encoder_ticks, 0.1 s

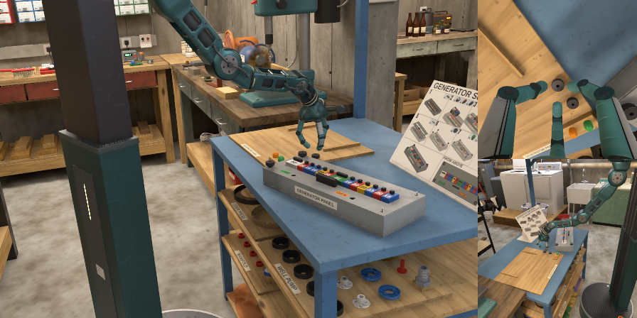R joints 16 29 48 16 -36 154, 595 -130 67, 6 -4 -100, -100 -1 -6, 39, tips 0 -28 152, 24 14 152, -24 14 152. Torso joints 828. Base. Camera -603 -1105 576, 62 71 -34, 74 -67 -6
2227,2381,2600,2228,1641,3798,39,0,-28,152,24,14,152,-24,14,152,828,0,0,2048

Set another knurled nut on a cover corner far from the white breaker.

2227,2384,2569,2240,1672,3782,39,0,-27,153,24,14,153,-24,14,153,828,0,0,2048
